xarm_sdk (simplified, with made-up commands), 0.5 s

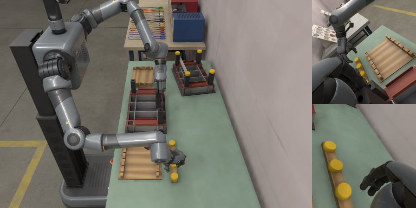R 579 -389 79, 0 0 -100, 77 64 0, 58, tips 17 9 124, 27 84 125, 6 84 124, -13 40 67. L 513 11 243, 1 0 -100, -1 100 0, 24, tips 16 -26 123, 25 -65 125, 6 -67 125, -14 -59 121. Base. Camera 489 -1073 1044, 1 76 -64, 100 -2 -1
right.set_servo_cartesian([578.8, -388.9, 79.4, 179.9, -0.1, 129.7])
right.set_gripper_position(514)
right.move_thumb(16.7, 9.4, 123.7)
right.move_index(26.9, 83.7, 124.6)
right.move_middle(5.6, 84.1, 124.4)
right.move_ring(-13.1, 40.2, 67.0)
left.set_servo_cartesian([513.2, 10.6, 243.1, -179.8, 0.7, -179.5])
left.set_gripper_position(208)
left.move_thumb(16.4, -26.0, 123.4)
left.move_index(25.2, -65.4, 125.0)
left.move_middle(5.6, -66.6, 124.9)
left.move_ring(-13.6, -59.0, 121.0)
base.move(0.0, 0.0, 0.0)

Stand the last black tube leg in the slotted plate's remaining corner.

right.set_servo_cartesian([584.5, -410.5, 58.3, 179.9, 0.2, 129.6])
right.set_gripper_position(513)
right.move_thumb(16.7, 9.6, 123.7)
right.move_index(26.8, 83.9, 124.6)
right.move_middle(5.6, 83.7, 124.4)
right.move_ring(-13.1, 40.9, 66.6)
left.set_servo_cartesian([399.6, -18.2, 242.5, -180.1, 0.0, -180.4])
left.set_gripper_position(77)
left.move_thumb(23.7, -65.2, 106.2)
left.move_index(23.2, -40.8, 115.0)
left.move_middle(5.6, -52.6, 119.3)
left.move_ring(-13.7, -59.1, 121.1)
